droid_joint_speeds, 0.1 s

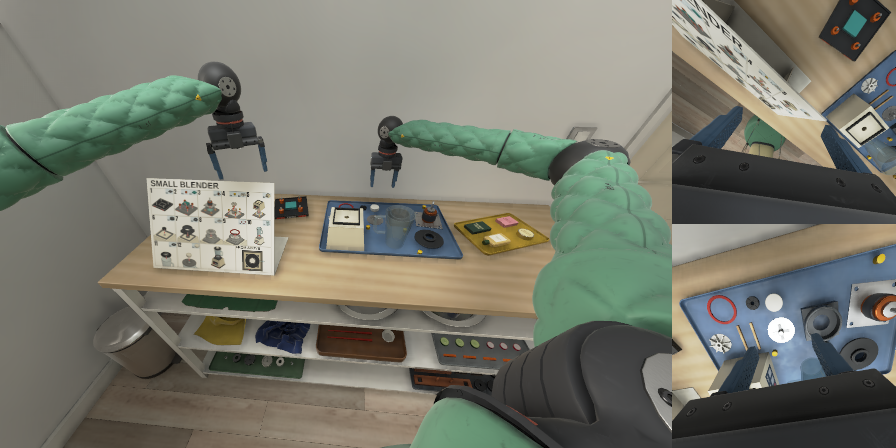R joints 97 67 -98 91 -88 88 -126, 799 -558 166, 0 0 -100, -49 -87 0, 74. L joints 95 20 -79 90 -86 102 -109, 798 -56 321, 0 0 -100, 0 -100 0, 110. Torso joints 703. Base. Camera 144 -42 595, 71 -34 -62, -42 -91 0

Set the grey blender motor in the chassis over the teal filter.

[0.00, 0.40, 0.07, 0.08, -0.04, 0.08, -0.16, 0.33, 0.00, 0.00, 0.00, 0.00, 0.00, 0.00, -0.01, 0.00, 0.000, 0.000, 0.000, 0.00]
